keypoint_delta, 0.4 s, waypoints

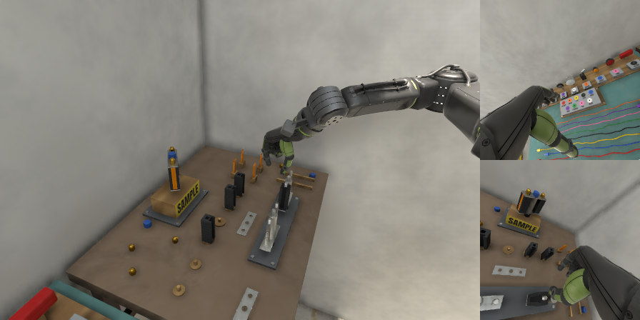R 108 390 616, 1 100 2, -68 -1 74, 22, tips 15 21 124, 15 72 126, 6 44 74, -10 40 66, -21 39 59. L -136 165 -165, 0 100 0, 99 0 -14, 96, tips 15 12 123, 21 -106 124, 4 -106 125, -13 -107 122, -28 -104 102. Base. Camera 547, 2 52 85, 100 -3 0

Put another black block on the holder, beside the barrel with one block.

R455507536480500491519500502t500500500i500500500m500500500r500500499l500500500 L500500500 B500500500
